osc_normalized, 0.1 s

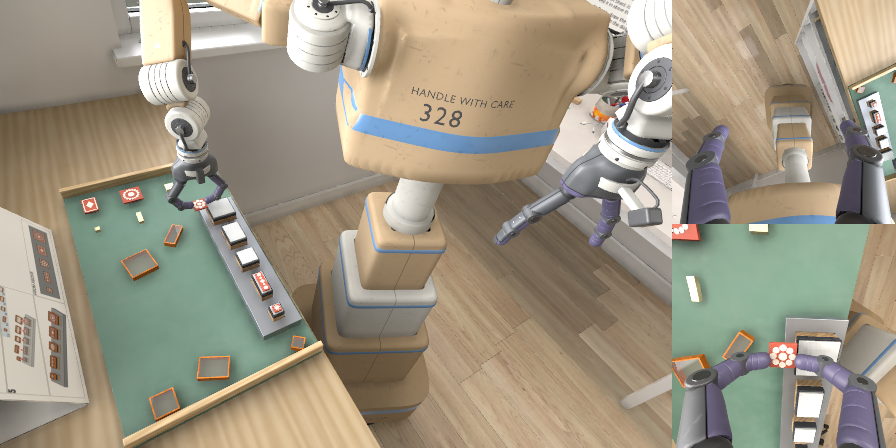R 2 -505 68, 0 0 -100, -44 90 0, 24, tips 0 -22 130, 0 18 130. L 345 36 386, 0 0 -100, 0 -100 0, 126, tips 0 75 146, 0 -74 147. Base. Camera 670 -359 767, -66 17 -74, 10 98 15

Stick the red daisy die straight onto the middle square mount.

[0.092, 0.082, 0.005, 0.000, 0.000, 0.000, 0.85, 0.000, 0.000, 0.000, 0.000, 0.000, 0.000, 0.000, 0.000, 0.000, 0.000, 0.000, 0.000, -1.00, 0.000, 0.000, 0.000, 0.000, 0.000, 0.000, 0.000, 0.000, 0.000]
